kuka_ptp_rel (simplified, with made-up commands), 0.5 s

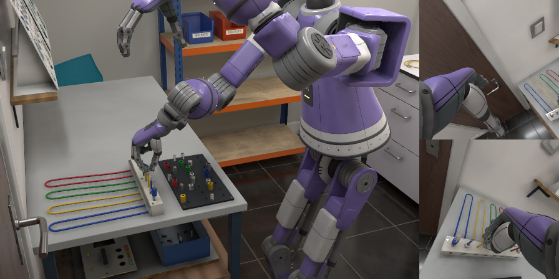R joints 53 6 -49 91 -1 -100 67, 517 -14 96, 0 1 -100, 92 -39 0, 2, tips 15 38 124, 24 55 125, 6 56 125, -10 43 56. L joints 110 37 -48 85 63 -108 35, 536 209 497, 0 0 -100, -100 0 0, 96, tips 15 12 123, 21 -106 124, 4 -106 125, -13 -107 122. Torso joints 516. Base. Camera 765 1156 773, -31 -84 -45, -94 35 -1

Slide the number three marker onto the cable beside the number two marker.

R: PTP_REL {A1 -0.27, A2 0.11, A3 -0.04, A4 -0.34, A5 -0.11, A6 0.60, A7 0.08}
R: GRIP(0.0)
L: PTP_REL {A1 0.02, A2 -0.05, A3 -0.02, A4 -0.04, A5 -0.02, A6 0.00, A7 0.00}
